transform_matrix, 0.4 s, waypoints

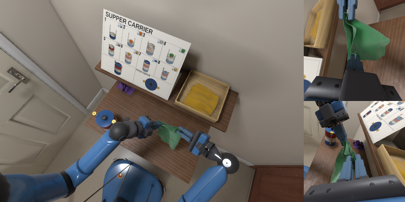R 493 -113 350, 25 89 -39, 85 0 53, 11. L 477 -5 316, 59 -51 -62, -73 0 -69, 2. Base. Camera 293 -51 1037, 36 17 -92, 47 -88 2
right matrix: -0.466 0.849 0.249 0.493 0.464 -0.004 0.886 -0.113 0.753 0.528 -0.392 0.350; gripper: 0.011
left matrix: -0.354 -0.725 0.590 0.477 -0.858 0.001 -0.513 -0.005 0.372 -0.688 -0.623 0.316; gripper: 0.002
base: 0.000 0.000 0.000

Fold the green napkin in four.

right matrix: -0.504 0.834 0.223 0.496 0.399 -0.004 0.917 -0.103 0.766 0.552 -0.331 0.350; gripper: 0.007
left matrix: -0.220 -0.739 0.637 0.486 -0.945 -0.001 -0.327 0.010 0.243 -0.674 -0.698 0.348; gripper: 0.003
